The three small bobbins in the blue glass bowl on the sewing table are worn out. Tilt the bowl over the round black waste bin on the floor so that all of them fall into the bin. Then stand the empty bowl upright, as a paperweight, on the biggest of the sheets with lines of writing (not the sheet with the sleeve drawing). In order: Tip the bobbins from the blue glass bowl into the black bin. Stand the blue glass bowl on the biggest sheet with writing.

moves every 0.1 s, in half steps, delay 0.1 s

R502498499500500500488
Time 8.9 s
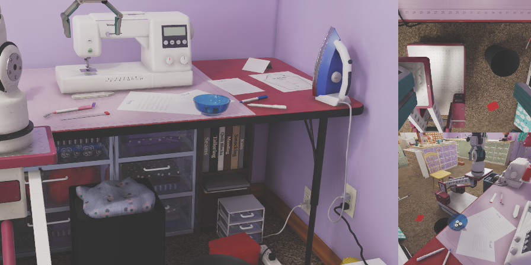C520 R432576632500600500595500531120e381488565

R513506515500504497500
R535518542501510494475
R553528563500514490500
R561532572501516487486
R562534573501518487500
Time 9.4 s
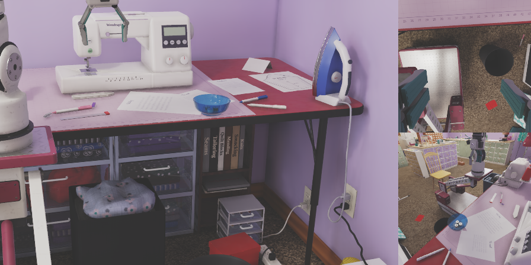C520 R440581642505600500597495524092e384487576

R564536575502518489485
R564534575503516488500
R564534575502516486485
R564534575502518486500
R564534575502518486486
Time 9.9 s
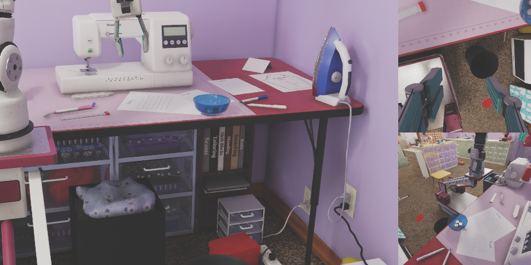C520 R455590661515599499598486510059e391490605

R564532575502518486500
R564534575501518487500
R564534575502516486500
R564534575502516486500
R565536574502516489500
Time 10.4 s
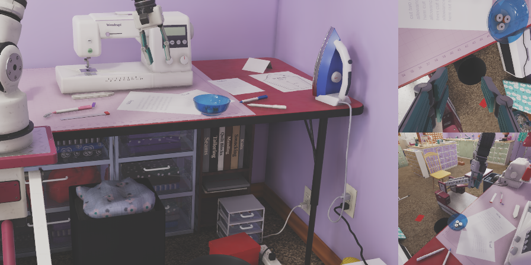C520 R474602683526596496596473492045e398501631

R563542571502514489500
R564548565503510490500
R560554560503508493500
R556558544501506494500
R545564529
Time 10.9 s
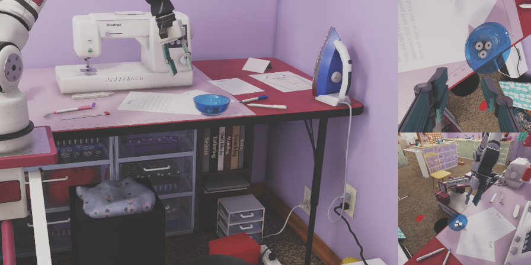C520 R490616701532594493592467481045e408520651

R529546513
R511518502
hold
hold
hold
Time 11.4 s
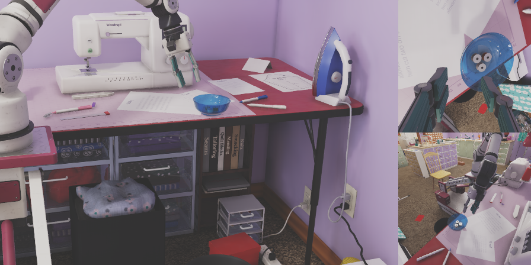C520 R496625704533594493592466481045e414530656

hold
R499494498
R499492498
R500490497
R500492497
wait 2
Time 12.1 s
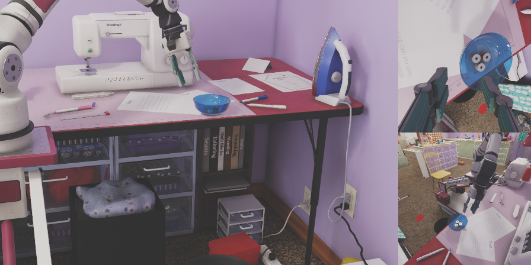C520 R496624704534594493592466481045e414529656

R506528501
R513558501
R517570500
R517560500503500500500
R515546497
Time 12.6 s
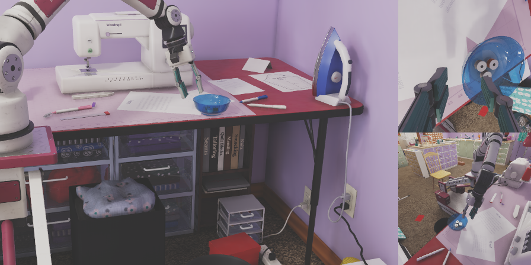C520 R498636704533594493592466481045e417536659

R512530496
R505516497
hold
hold
R499494498500500500460
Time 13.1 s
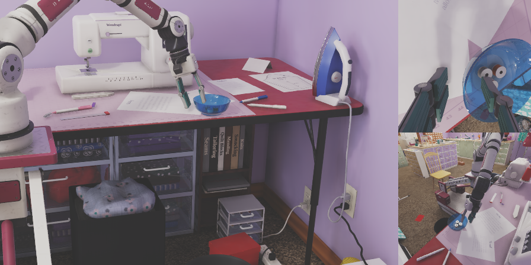C520 R501643704533594493592466480045e420541660

R499496498500500500460
R500496497500500500460
hold
hold
hold
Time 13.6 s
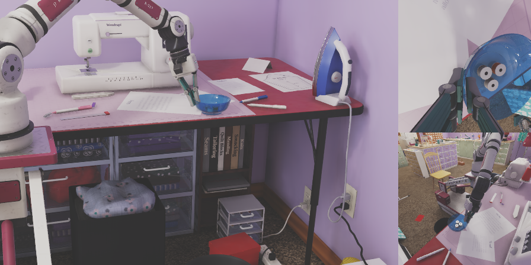C520 R501643704533594493592466480003e421541660

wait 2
R499468498
R499438496499500498500
R502416479500502497500
R503418456500508500500
R509440427500518500500
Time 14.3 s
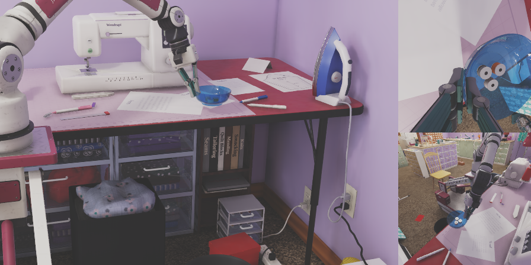C520 R501633703534594493592466480003e419535657

R513472405500526500500
R515490403500532500500
R516496412499534498500
R517504424497536500500
R516510430498536501500e511512505
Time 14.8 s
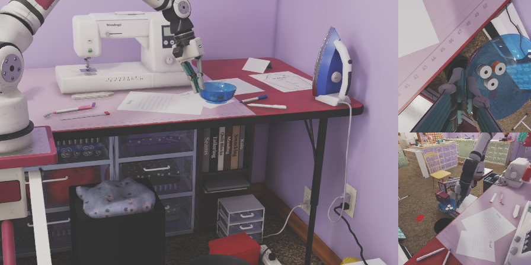C520 R505625680531594486584466458003e418525650

R517520431500538500500
R518530436500538497500
R520542439499536498500
R519548444500536500500
R518556450500536500500
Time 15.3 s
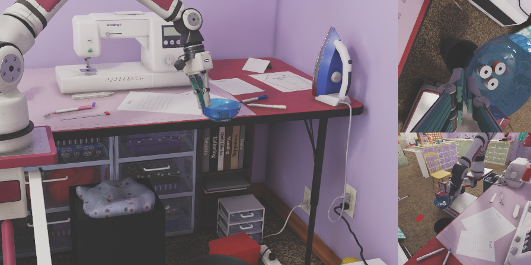C520 R509631664525594476567465434003e424530652

R519562454499536498500
R519566462499536498500
R520568466502536499500
R521568468506536501500
R519564469510534503500
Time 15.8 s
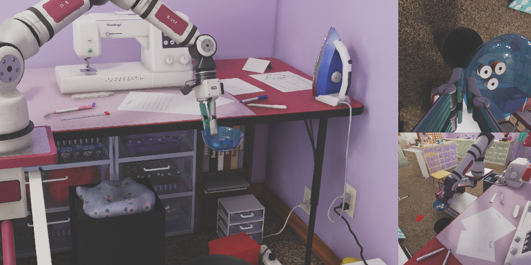C520 R515651651514594468538465414003e434545654

R519558472514532502500
R517552473518530502500
R516548474521530502500
R516544474524528503500
R516546471526526501500
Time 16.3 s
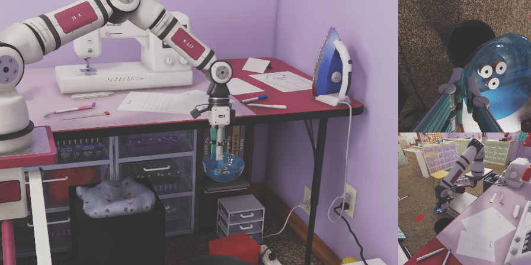C520 R520666645504597477513477404003e448556647

R516548467526526499500
R513552463528524497500
R512556462530522498500
R511562457532518497500
R508566453533514494500
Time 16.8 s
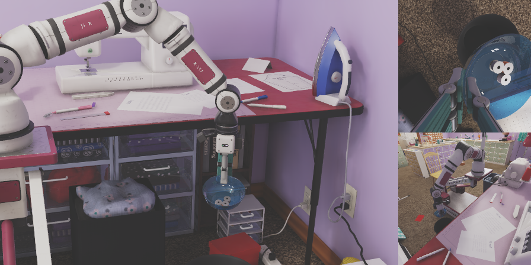C520 R524681636501600501489501401003e462559631

R505564455534508493500
R504558458530504493500e548534385
R501532474518500494500e526524430
hold
R497496500
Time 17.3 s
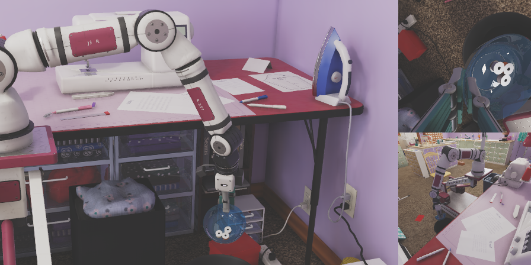C520 R526699625507595529481530407003e474566604

hold
hold
R499496498501500502500
R499498498508500501500
R499500498523500498500
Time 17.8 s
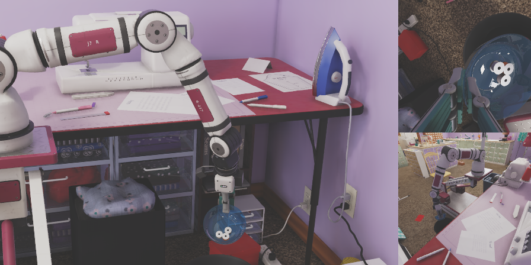C520 R526699625507595530481531407003e475566604

R499502496533500494500
R499500496539500492500
R499500498539500492500
R499502496539500492500
R498502494539500492500
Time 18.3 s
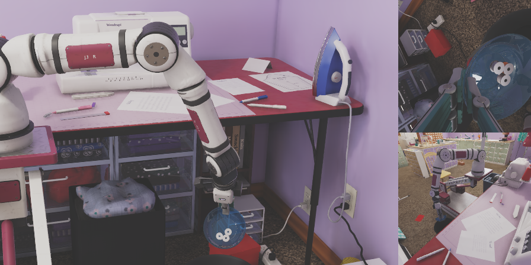C520 R526701625510585552482553417003e478572578

R500500493540500491500
R498500494540500491500
R497502492539500492500
R496502491539500492500
R496502491539500492500
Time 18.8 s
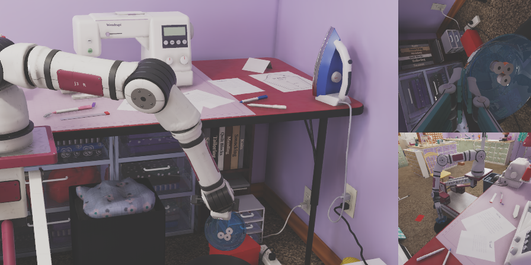C520 R526702624515561578487580441003e475590556

R496502491537500490500
R499502491537500490500
R497502490537500493500
R497500490534500493500
R497500492525500494500
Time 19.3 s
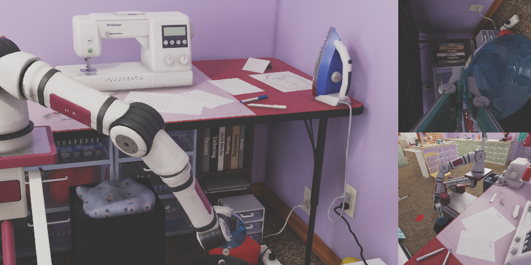C520 R526703621519525595494597475003e469613548

R498498497
hold
hold
hold
hold
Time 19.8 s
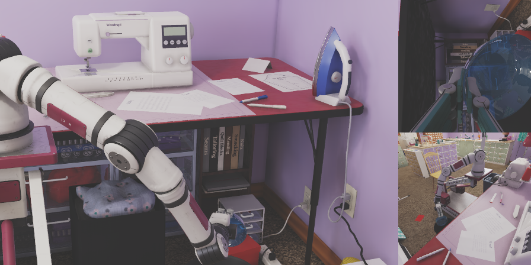C520 R525704620520514597497599486003e466621549

hold
R498498501
hold
hold
hold
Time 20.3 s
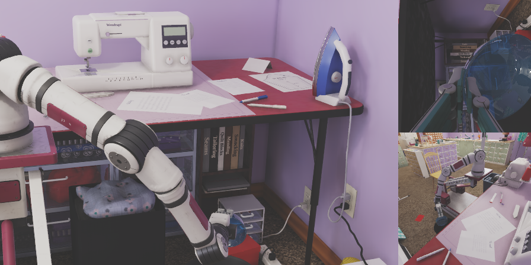C520 R525704620520514597497599486003e466621549

R499468513490500503500
R497438527476500505500
R493422532466496504500
R488422535465490506500
R490424537465486506500
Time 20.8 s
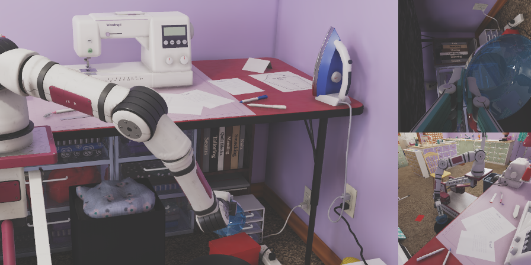C520 R525694625519529594494596471003e471601546

R490426537465484506500
R488430535466482504500
R487432534470480502500
R487436534468478501500
R487440529468476501500
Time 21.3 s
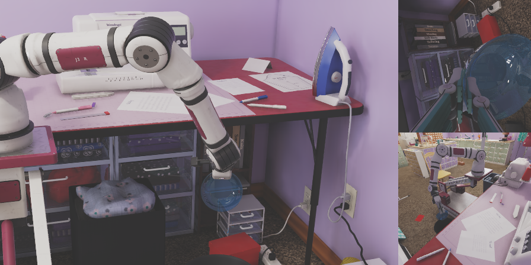C520 R521674636502561580499580439003e475566563

R485442528470476499500
R484444526472476498500
R483446527472474495500
R481446526473474493500
R480448524473474493500
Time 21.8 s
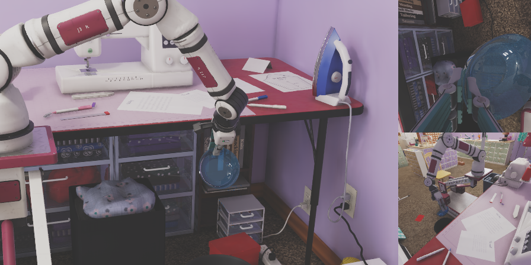C520 R517660643488580559517560422003e470545587

R479448522473474493500
R478448521473474493500
R480448520473474490500
R478450521473474487500
R477452519473474487500
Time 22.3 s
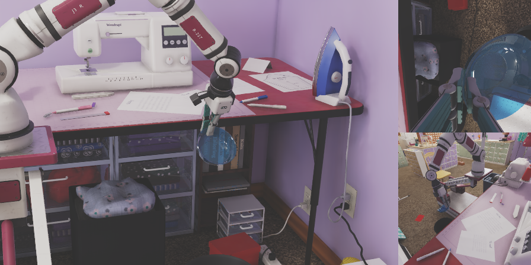C520 R512646650485593533541537416003e460532606

R474454521475474486500
R473456524477474485500
R471460525477474485500
R471462528478474484500
R468464531479474481500
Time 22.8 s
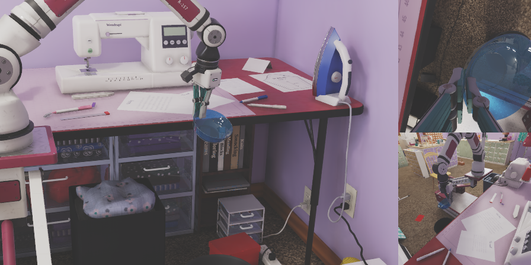C520 R505636656493599509563511424003e446522620

R467468533479474481500
R467472536480474480500
R464476538482474478500
R461478542485472479500
R461484545486472480500
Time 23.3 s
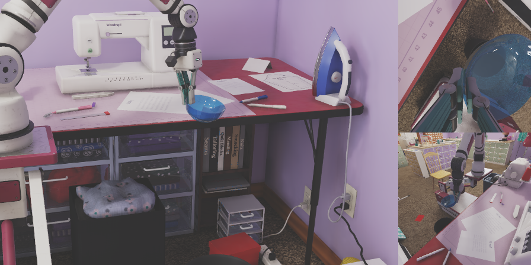C520 R497629665510599493579488440003e430516632

R459488549490470483500
R457492553491466484500
R457496553492464486500
R455498557496464488500
R454498563498464494500
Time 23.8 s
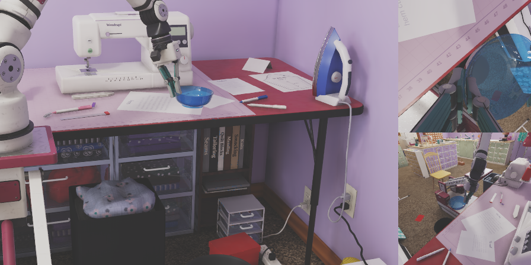C520 R485628681530595490590468471003e415514641

R450496571500464497500
R448496579502466499500
R445496591502468499500
R444496594500476500500
R447496594500484500500
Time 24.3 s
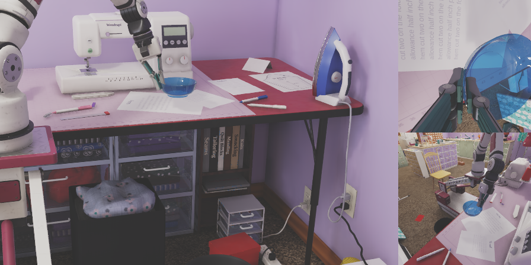C520 R470628703534594500594466500003e408515645

R452506588
R455520581502496499500
R471534555
R485540528
R495536511
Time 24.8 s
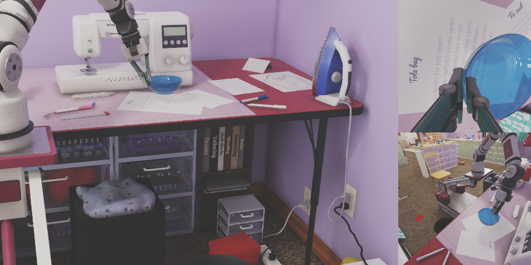C520 R460634723534594502594466506003e404525657

R498528501
R500518497
R500514497
R500510497
R499508498
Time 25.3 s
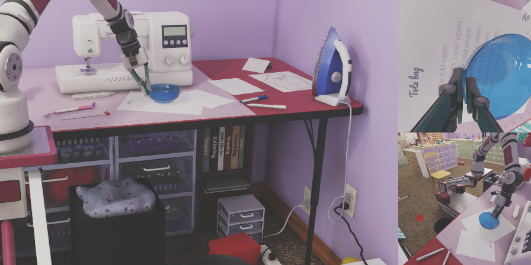C520 R459642724534594502594466506003e404530660

R499502498
hold
hold
R500498497498500501534
hold
hold
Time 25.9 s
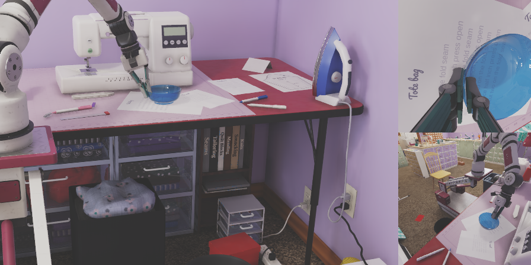C520 R459643724534594502594466505003e404531661

hold
hold
hold
R494482499
R486460498
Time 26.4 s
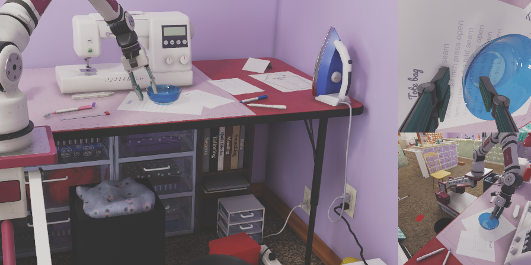C520 R459643724533594501594467506040e405531661

R478438496502500499530
R475422496
R475414496500500500540
R475410496500500500540
R478416496500500500540
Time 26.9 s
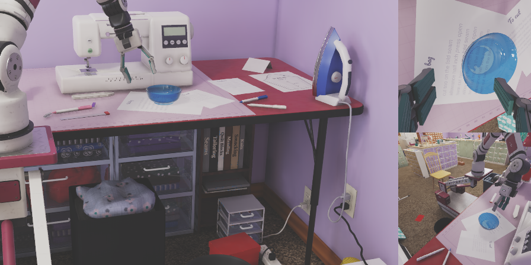C520 R454625723534594502594466506086e400522655

R480426497498500501526
R486446498
R493474497
hold
hold
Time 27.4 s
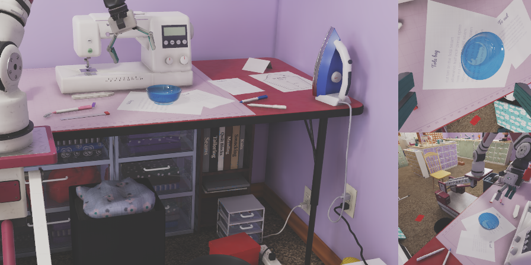C520 R450611723533594502594466506120e397515649

hold
hold
hold
R500496497
hold
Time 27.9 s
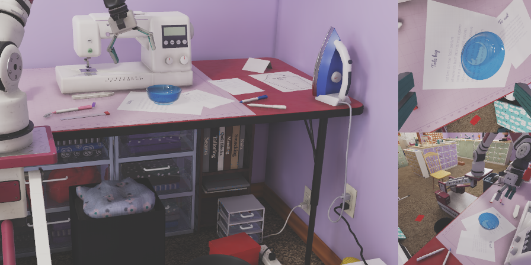C520 R450612723533594502594466506120e397515649

hold
R500496497
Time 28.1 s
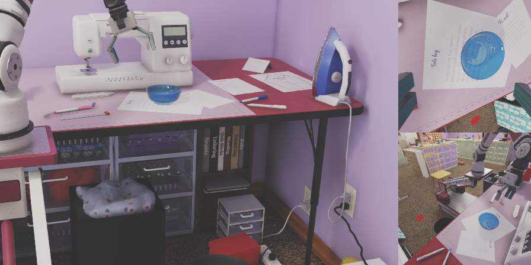C520 R450612723533594502594466506120e397515649

hold
hold
hold
hold
hold
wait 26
done
